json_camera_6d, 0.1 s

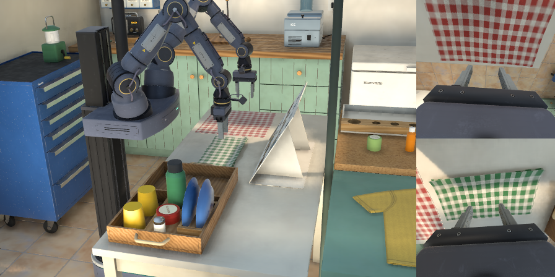R 61 -24 2024, 4 92 38, -28 38 -88, 60. L 181 -214 2457, 4 92 38, -95 -8 29, 60. Base. Camera 844, -4 -92 -38
{"right": {"position": [0.061, -0.024, 2.024], "rotation": [0.960, 0.070, -0.273, -0.278, 0.380, -0.882], "gripper": 0.060}, "left": {"position": [0.181, -0.214, 2.457], "rotation": [-0.302, 0.375, -0.876, -0.952, -0.081, 0.294], "gripper": 0.060}, "base": [0.000, 0.000, 0.000]}

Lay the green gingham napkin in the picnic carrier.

{"right": {"position": [0.063, 0.010, 2.038], "rotation": [0.960, 0.069, -0.272, -0.278, 0.381, -0.882], "gripper": 0.060}, "left": {"position": [0.181, -0.214, 2.457], "rotation": [-0.302, 0.375, -0.876, -0.952, -0.081, 0.294], "gripper": 0.060}, "base": [0.000, 0.000, 0.000]}
